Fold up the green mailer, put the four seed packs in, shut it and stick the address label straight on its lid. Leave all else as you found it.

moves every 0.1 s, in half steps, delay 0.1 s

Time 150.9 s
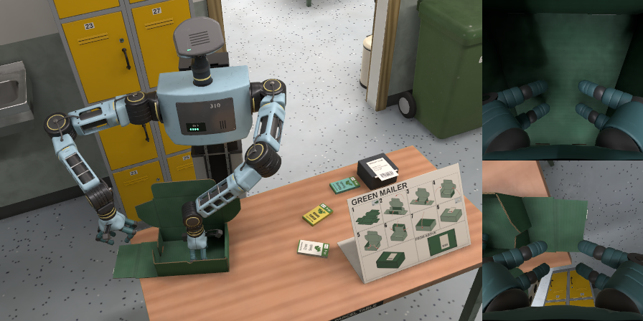C541 R372827527509600500400509497037t519474611i519526611m481526610r481474610e328748589 L437858528500600500502500400036t518527611i519474610m481474610r481526610e500761545

Li500499501m500499501
L503524503500500500500r500501501
hold
Li500498502m500498502
hold
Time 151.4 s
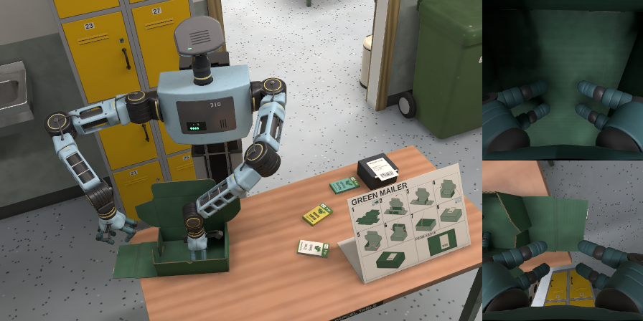C541 R372827528509600500400509497037t519474611i519526611m481526610r481474610e328747588 L437859528500600499502499400034t518526610i519475609m481475609r481526610e499762546

Lt501502502i500497503r500502502
Lm500497503
R499500498
hold
Lt499503503i500496504m500496504
R501500498
hold
Lt500504503i500495504r500503502
Li500495505m500495505r500503503
R498504499 Lt500504504
R489524499502500491500 Li500494505
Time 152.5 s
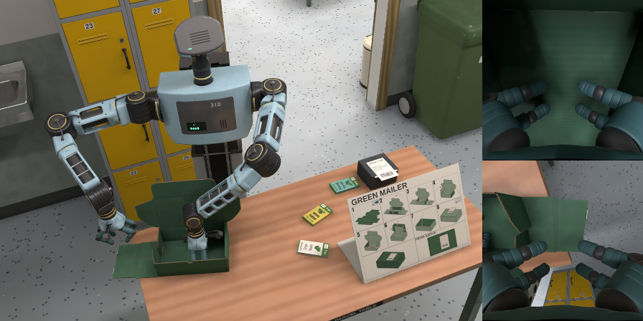C541 R372827528509600500400509497037t519474611i519526611m481526610r481474610e328748588 L437859528500600499502499400034t519525610i519475609m481475610r481526610e499762546

R479550497501500481500 Lm500494505r500503503
R468568498501502473500
R464576497500502469500 Lt500505504i500493505m500493505
R464578497500502469500e502510493 Lt500505503
R466578497500502469500 Li500492505
